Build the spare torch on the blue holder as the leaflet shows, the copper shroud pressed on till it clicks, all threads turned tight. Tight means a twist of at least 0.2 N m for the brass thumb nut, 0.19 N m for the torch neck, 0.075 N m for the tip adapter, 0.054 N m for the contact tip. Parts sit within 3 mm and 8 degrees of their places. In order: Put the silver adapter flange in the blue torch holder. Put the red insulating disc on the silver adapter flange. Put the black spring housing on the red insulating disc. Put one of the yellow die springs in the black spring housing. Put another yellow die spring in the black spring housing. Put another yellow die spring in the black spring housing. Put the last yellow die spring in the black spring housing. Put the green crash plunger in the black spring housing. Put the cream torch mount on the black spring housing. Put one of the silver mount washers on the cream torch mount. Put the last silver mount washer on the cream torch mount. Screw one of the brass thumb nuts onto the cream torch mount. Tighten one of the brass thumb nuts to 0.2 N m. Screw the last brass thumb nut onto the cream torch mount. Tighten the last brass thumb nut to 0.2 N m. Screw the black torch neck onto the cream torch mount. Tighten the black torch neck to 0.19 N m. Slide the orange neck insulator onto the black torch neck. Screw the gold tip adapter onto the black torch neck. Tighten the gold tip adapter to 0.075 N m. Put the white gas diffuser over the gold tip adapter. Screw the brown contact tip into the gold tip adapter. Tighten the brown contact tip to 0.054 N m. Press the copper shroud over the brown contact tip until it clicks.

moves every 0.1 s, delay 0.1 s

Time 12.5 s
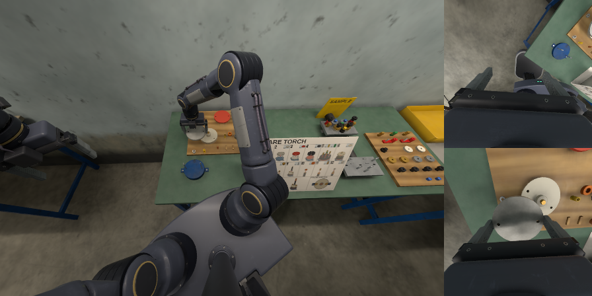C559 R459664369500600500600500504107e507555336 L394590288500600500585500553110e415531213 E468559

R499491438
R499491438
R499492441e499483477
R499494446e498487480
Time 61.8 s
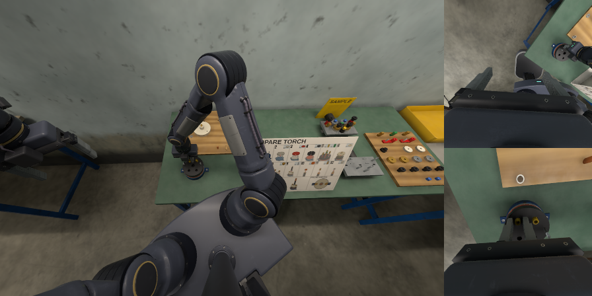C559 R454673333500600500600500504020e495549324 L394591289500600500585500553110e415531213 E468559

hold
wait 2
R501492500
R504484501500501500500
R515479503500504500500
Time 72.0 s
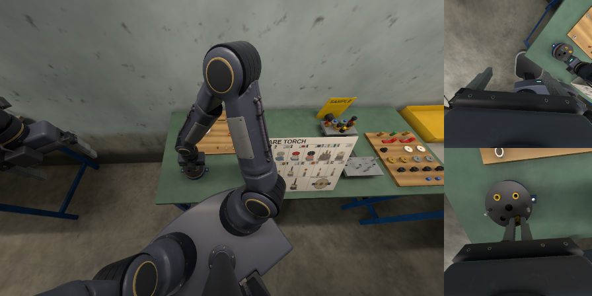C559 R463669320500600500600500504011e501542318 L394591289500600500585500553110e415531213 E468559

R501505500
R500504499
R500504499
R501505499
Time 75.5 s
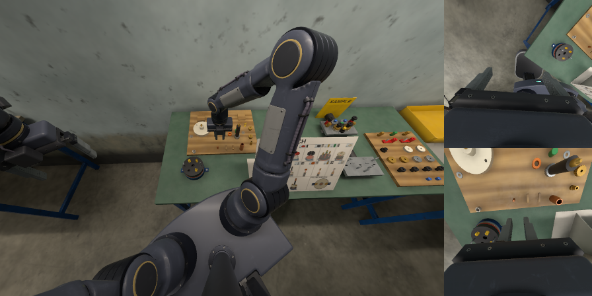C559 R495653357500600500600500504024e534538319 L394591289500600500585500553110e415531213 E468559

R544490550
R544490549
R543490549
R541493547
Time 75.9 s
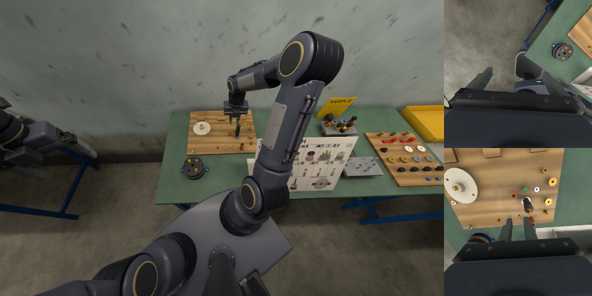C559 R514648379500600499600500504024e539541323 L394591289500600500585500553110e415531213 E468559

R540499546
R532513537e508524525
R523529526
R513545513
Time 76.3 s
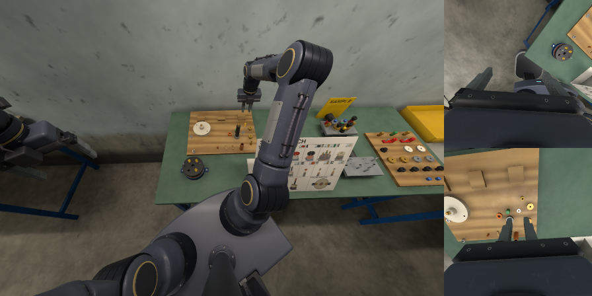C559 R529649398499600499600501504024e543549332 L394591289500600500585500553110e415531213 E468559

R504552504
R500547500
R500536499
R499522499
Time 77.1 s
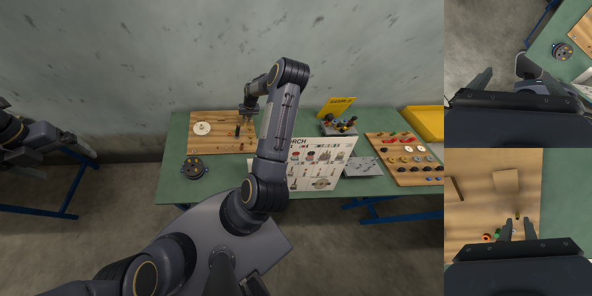C559 R533676402500600500600500504024e542564345 L394590288500600500585500553110e415531213 E468559

hold
hold
hold
R499498499
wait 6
R499506498
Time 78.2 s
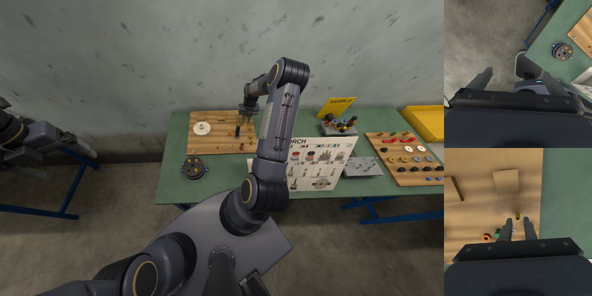C559 R533676402500600500600500504024e542564345 L394590288500600500585500553110e415531213 E468559

R499513498
R499513499
R500509500
hold
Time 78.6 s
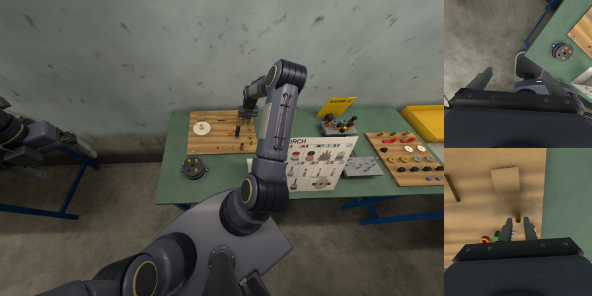C559 R532680401500600500600500504024e542566346 L394590288500600500585500553110e415531213 E468559

hold
hold
R500499499500500500476
hold
hold
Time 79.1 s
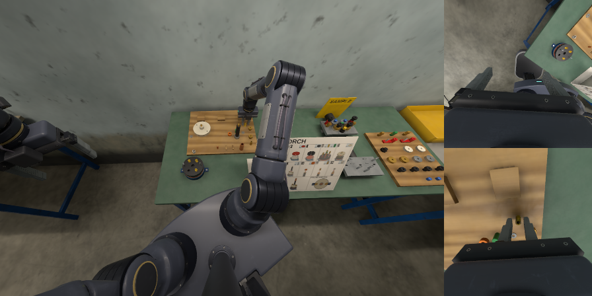C559 R532681402500600500600500504024e542567347 L394590288500600500585500553110e415531213 E468559

hold
hold
hold
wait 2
R500486499
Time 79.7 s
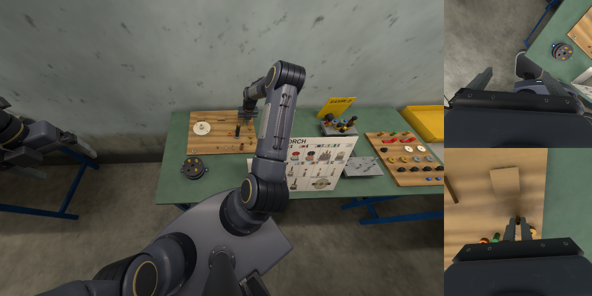C559 R532681402500600500600500504011e542567347 L394590288500600500585500553110e415531213 E468559

R500469499
R500451499
R499440498
R496437495
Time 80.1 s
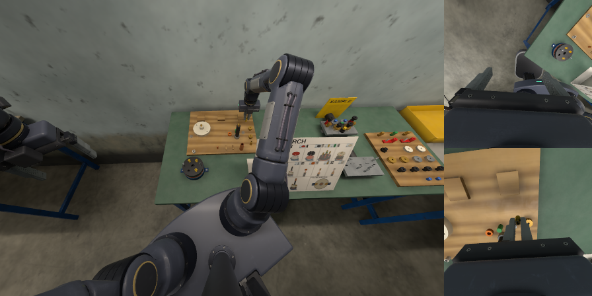C559 R532666402500600500600500504011e542560342 L394590288500600500585500553110e415531213 E468559

R492440491
R482453481
R472470469
R462489460
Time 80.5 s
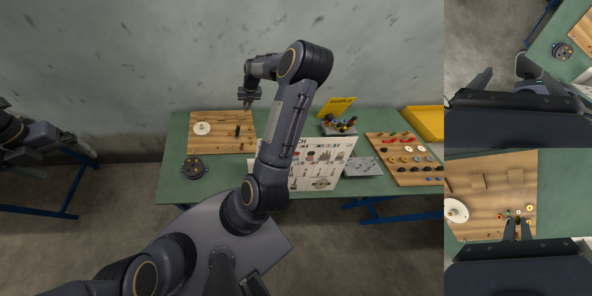C559 R527645396500600500600500504011e542548331 L394590289500600500585500553110e415531213 E468559

R457502454
R453509451
R453510450
R454510452
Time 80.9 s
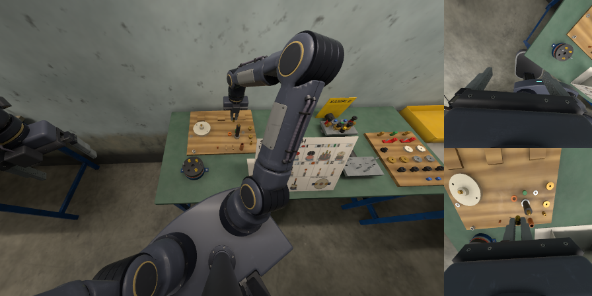C559 R508646377500600500600500504011e539540322 L394590289500600500585500553110e415531213 E468559

R454510452e489495495
R454510451
R454510451
R454510451
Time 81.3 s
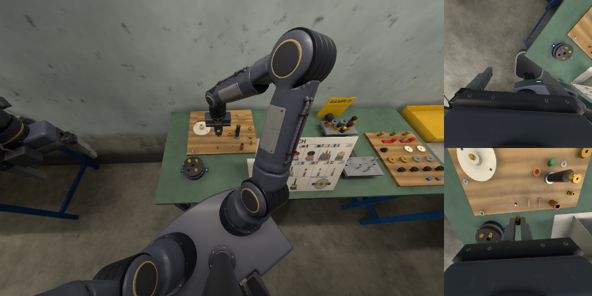C559 R489650357500600500600500504011e533538319 L394591289500600500585500553110e415531213 E468559

R454510451
R455510452
R454511451
R458513454
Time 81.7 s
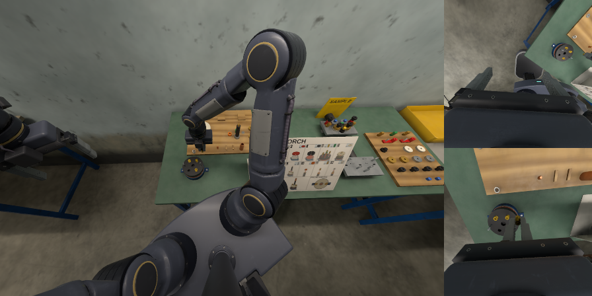C559 R472654339500600500600500504011e520538318 L394591289500600500585500553110e415531213 E468559

R461517458
R472521470
R482524481
R493520491
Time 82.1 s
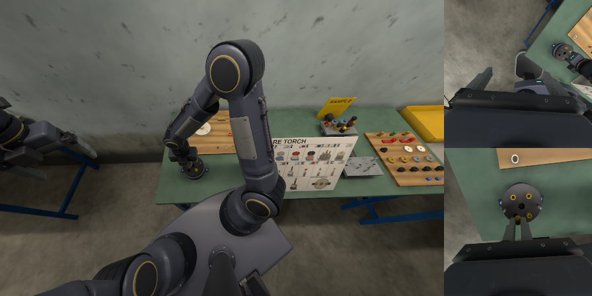C559 R456662322501600500600499504011e503540317 L394591289500600500585500553110e415531213 E468559

R498513496
R501506499
R501502500
hold
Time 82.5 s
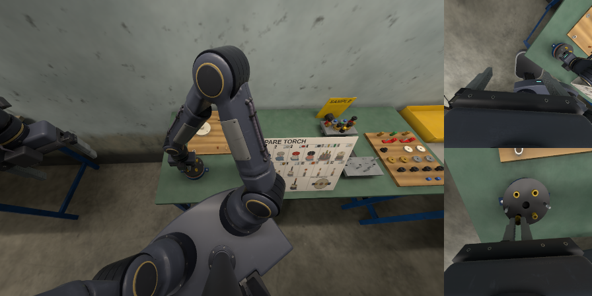C559 R454668319500600500600500504011e496543317 L394591289500600500585500553110e415531213 E468559

hold
hold
hold
R502500500
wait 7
R501501500
R502502500
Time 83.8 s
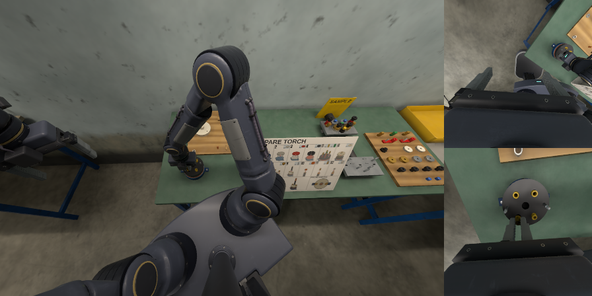C559 R454668320500600500600500504011e496543317 L394591289500600500585500553110e415531213 E468559

R502504500
R501505499
R501505499
R500505499
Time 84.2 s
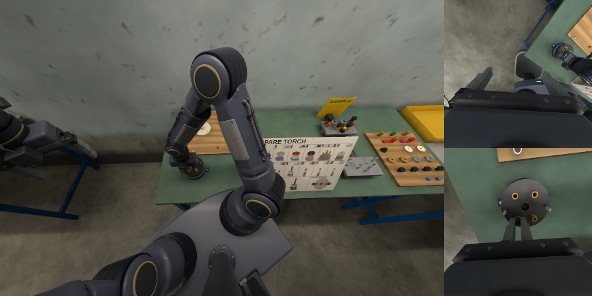C559 R454670320500600500600500504011e495544318 L394591289500600500585500553110e415531213 E468559

R501505499
R501505500
R501505500
hold
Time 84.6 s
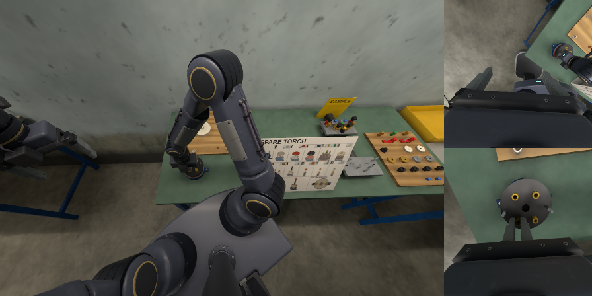C559 R454673320500600500600500504011e493546318 L394591289500600500585500553110e415531213 E468559

R501501499
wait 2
R501500500500500500510
R501500500500500500509
hold
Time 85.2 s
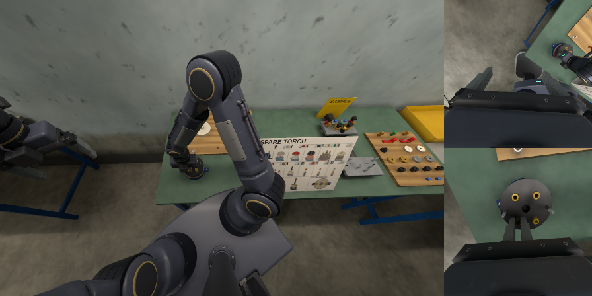C559 R454673320500600500600500504011e492546318 L394591289500600500585500553110e415531213 E468559

R501500499
hold
hold
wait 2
R501491500
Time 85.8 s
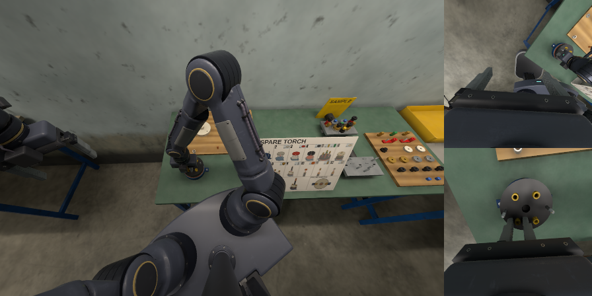C559 R454673320500600500600500504020e492546318 L394591289500600500585500553110e415531213 E468559

R502483502
R509476509500501500500
R519473518500502500508e537488505
R531476531500504500500
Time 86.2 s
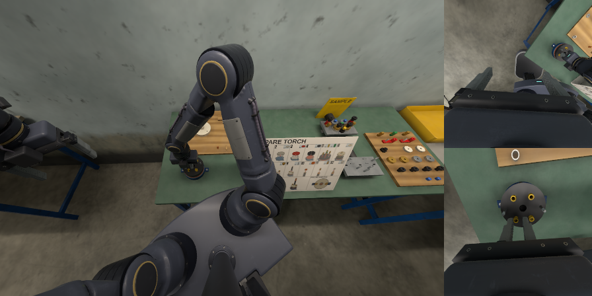C559 R456666322500600500600500503020e498543318 L394591289500600500585500553110e415531213 E468559

R540481542500506500500
R543484547500507500500
R544485548500508500500
R544486548500508500500
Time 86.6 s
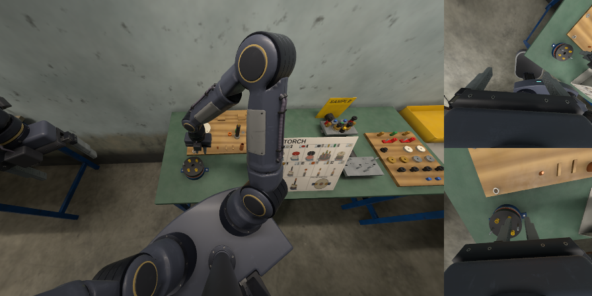C559 R472658340500600500600500494028e517539320 L394591289500600500585500553110e415531213 E468559

R545487547500508500500
R545487548500508499500
R545487548501509499500
R544487547501508500500
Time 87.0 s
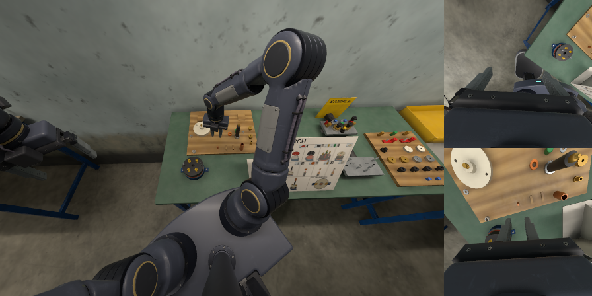C559 R491652361500600499598500482028e530539321 L394591289500600500585500553110e415531213 E468559

R544486547500507500500
R543489546500506499500
R541496543500505499500
R533511535501504500500
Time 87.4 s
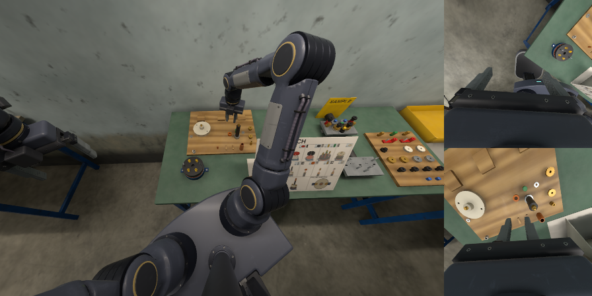C559 R509647381500600499596500472028e536541324 L394591289500600500585500553110e415531213 E468559

R524527525
R512543513
R505552505e497526528
R501547500e497524523
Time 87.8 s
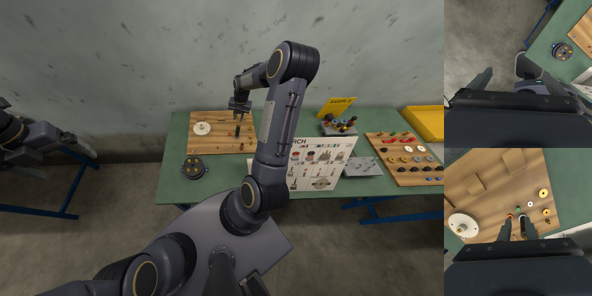C559 R518658391500600500595500470028e536549333 L394591289500600500585500553110e415531213 E468559

R500535498e497519517
R499523498
R499513499
R500506499
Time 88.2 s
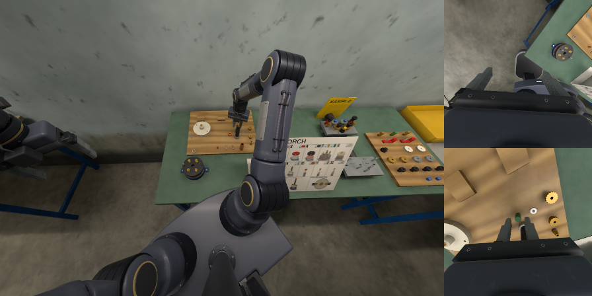C559 R518674391500600500595500470028e535557341 L394590288500600500585500553110e415531213 E468559

hold
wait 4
R499499498
hold
hold
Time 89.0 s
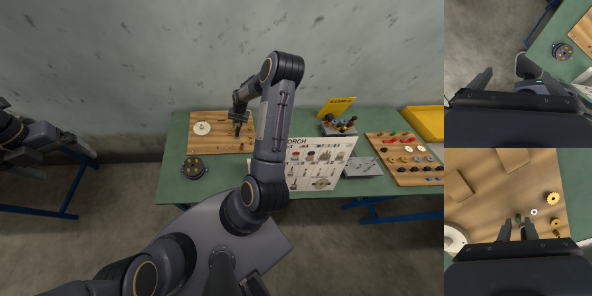C559 R518676390500600500595500470028e535558342 L394590288500600500585500553110e415531213 E468559

hold
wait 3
R500506499
R500513500
R501513500
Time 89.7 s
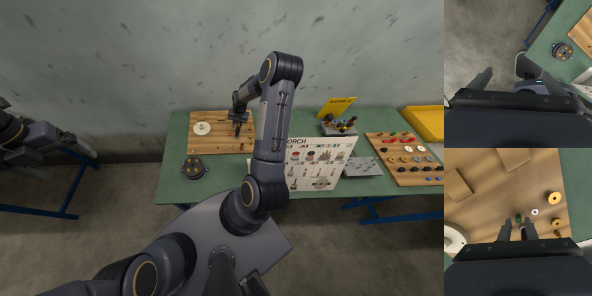C559 R518678390500600500595500470028e535559342 L394590289500600500585500553110e415531213 E468559

R501509499
R501504499
hold
hold
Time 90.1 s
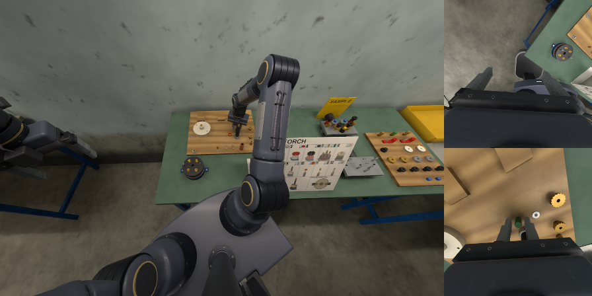C559 R518681391500600500595500470028e534561344 L394590288500600500585500553110e415531213 E468559

R500499499500500500480
hold
hold
hold
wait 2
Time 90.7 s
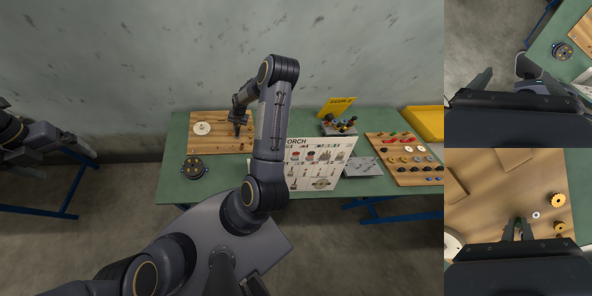C559 R518681391500600500595500470015e534561344 L394590288500600500585500553110e415531213 E468559

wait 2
R500486499
R500470499500499500500
R500453499500497500500
R499443498500496500500
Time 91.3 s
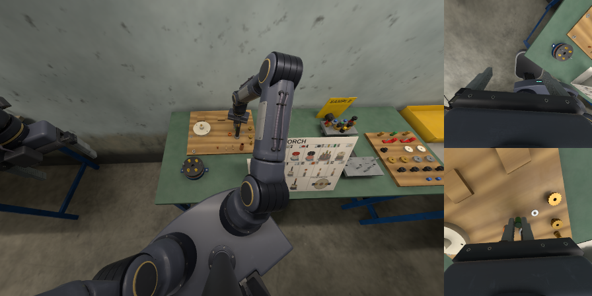C559 R518676391500600500595500470015e535558341 L394590288500600500585500553110e415531213 E468559

R495441494500495500500
R489446487500495500500
R479463476499495500500
R469480467499495500500
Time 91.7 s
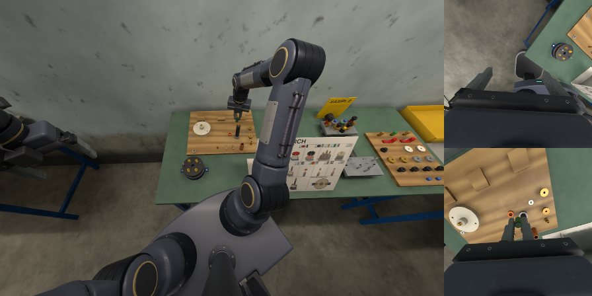C559 R517655389500600501597501476015e538546329 L394590288500600500585500553110e415531213 E468559

R460496459500493500500
R458507455500493500500
R456512453500493500500
R456513453500493500500
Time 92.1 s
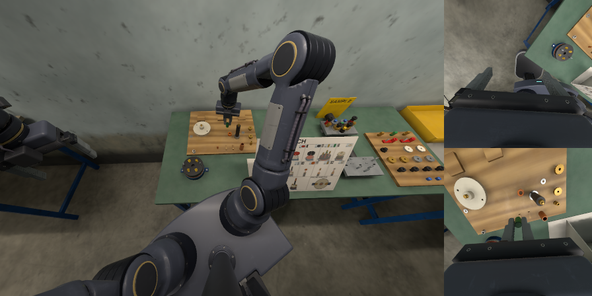C559 R503648375500600500599500484015e534540322 L394590289500600500585500553110e415531213 E468559

R456513453499493500500e481499501
R455514451499493500500
R456514452500494500500
R456514452500494501500
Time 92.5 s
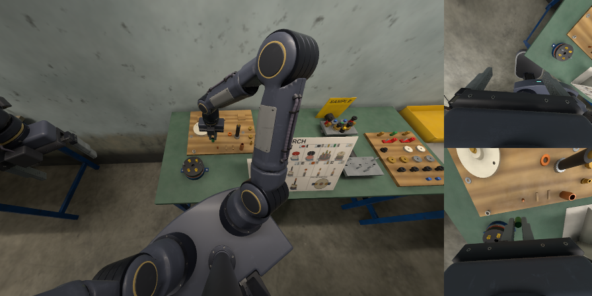C559 R482655353501600500600499496015e526539322 L394591289500600500585500553110e415531213 E468559

R458514454500495501500
R462514459500496501500
R471516468
R481516479
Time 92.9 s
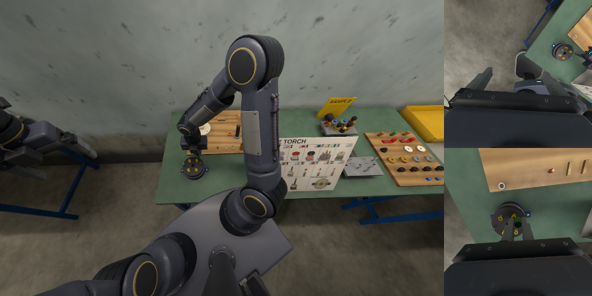C559 R464661334500600501600500503015e510541321 L394591289500600500585500553110e415531213 E468559

R490515488
R496511495
R500506498
hold
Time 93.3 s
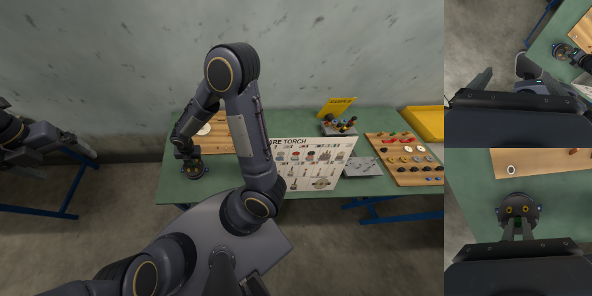C559 R458667328500600500600500504015e501544320 L394591289500600500585500553110e415531213 E468559

hold
hold
hold
hold
R501500500
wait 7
R501501499
R502502499
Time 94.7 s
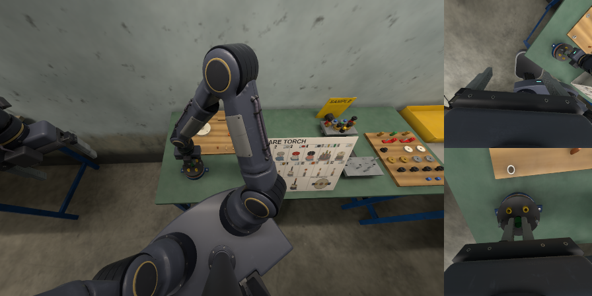C559 R458668328500600500600500504015e500544321 L394591289500600500585500553110e415531213 E468559

R502504499
R501505499
R500505499
R500504500
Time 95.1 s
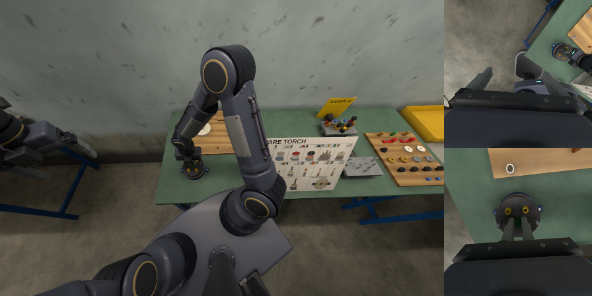C559 R459670327500600500600500504015e499545321 L394591289500600500585500553110e415531213 E468559

R501504500
R501505500
R501505499
R501504499
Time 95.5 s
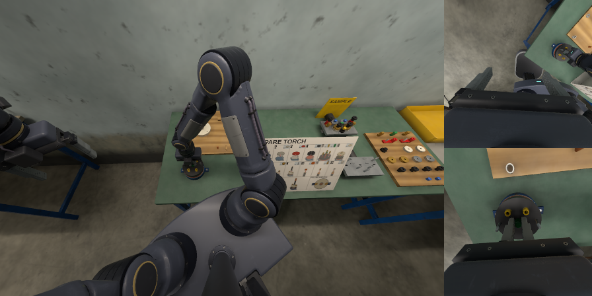C559 R458672327500600500600500504015e497546322 L394591289500600500585500553110e415531213 E468559

hold
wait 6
R501499500500500500510
R501499500500500500509
hold
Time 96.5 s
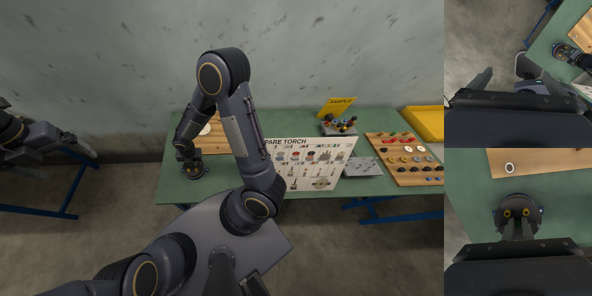C559 R459673327500600500600500504015e497546322 L394591289500600500585500553110e415531213 E468559

R500500499
hold
hold
R501498500
R501492500
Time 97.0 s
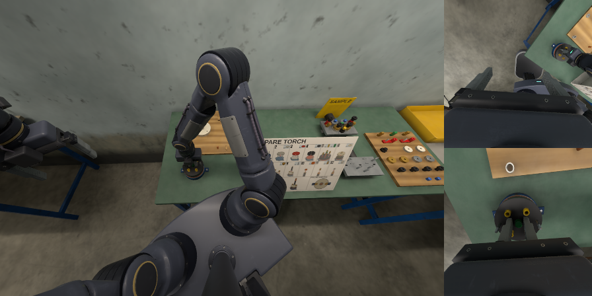C559 R458673327500600500600500504024e497546322 L394591289500600500585500553110e415531213 E468559

R501485501
R501482509500503500500
R502484520500506500540
R502492537499511500540
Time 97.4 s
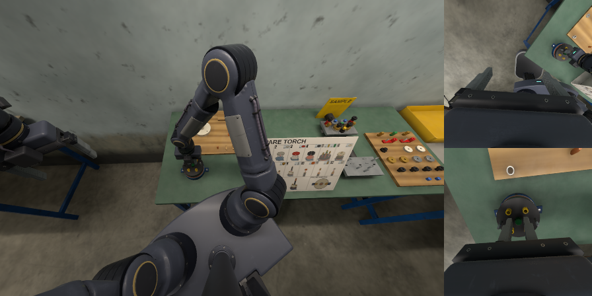C559 R458668329500600500600500502024e501544321 L394591289500600500585500553110e415531213 E468559

R503501551500516500540
R503508559500520500540
R503511559500522500540
R503512561500523500540
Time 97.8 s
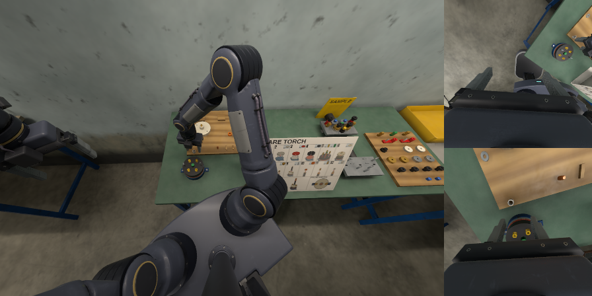C559 R459667345500600500599500485053e503548328 L394591289500600500585500553110e415531213 E468559

R504511559501522500535
R503511555501519500500
R502510550500516500500
R503509542500511500500e499526519
